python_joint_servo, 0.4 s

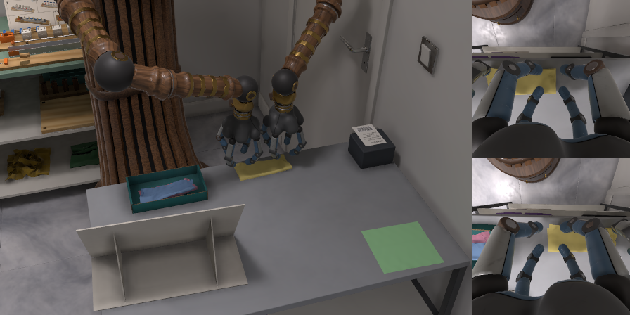R joints 9 83 -112 96 87 -71 56, 536 108 54, -12 -2 -99, 85 52 -11, 55, tips 0 -37 179, 38 0 179, 0 37 179, -38 0 179. L joints 46 93 -123 110 83 -64 6, 574 260 55, -9 7 -99, -51 85 11, 55, tips 0 38 179, 38 0 179, 0 -37 179, -37 0 179. Torso joints 345. Base. Camera 1887 -675 1296, -68 39 -62, 50 86 -1
right.servo_j([0.153, 1.446, -1.952, 1.668, 1.516, -1.231, 0.985])
right.gripper.move(0.055)
right.move_thumb(0.000, -0.037, 0.179)
right.move_index(0.038, 0.000, 0.179)
right.move_middle(0.000, 0.037, 0.179)
right.move_ring(-0.038, 0.000, 0.179)
left.servo_j([0.801, 1.619, -2.145, 1.922, 1.457, -1.123, 0.104])
left.gripper.move(0.055)
left.move_thumb(0.000, 0.038, 0.179)
left.move_index(0.038, 0.000, 0.179)
left.move_middle(0.000, -0.037, 0.179)
left.move_ring(-0.037, 0.000, 0.179)
torso.move(0.345)
base.move(0.000, 0.000, 0.000)

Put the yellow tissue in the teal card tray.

right.servo_j([0.141, 1.399, -1.973, 1.628, 1.479, -1.211, 0.975])
right.move_thumb(0.000, -0.037, 0.178)
right.move_ring(-0.037, 0.000, 0.179)
left.servo_j([0.796, 1.570, -2.175, 1.886, 1.412, -1.106, 0.100])
